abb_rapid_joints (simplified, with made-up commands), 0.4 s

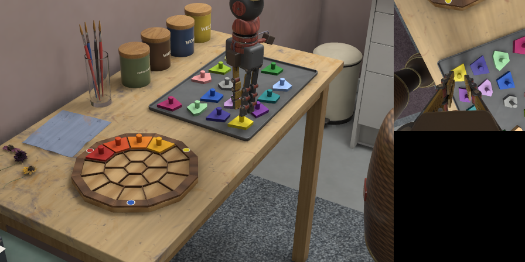R joints 20 16 35 97 0 32 -72, 528 -175 916, 1 0 -100, 79 -61 1, 27. Torso joints 263. Base. Camera 339 1233 1721, 18 -83 -53, -98 -21 0
MoveAbsJ [19.5,15.9,34.5,96.5,0.0,32.3,-71.7], v10, fine, tool0;
g_MoveTo 26.8;
Set_torso [263.2];
Set_base [0.0,0.0,0.0];

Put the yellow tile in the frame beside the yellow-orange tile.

MoveAbsJ [19.4,16.0,34.7,96.6,0.0,31.9,-71.6], v10, fine, tool0;
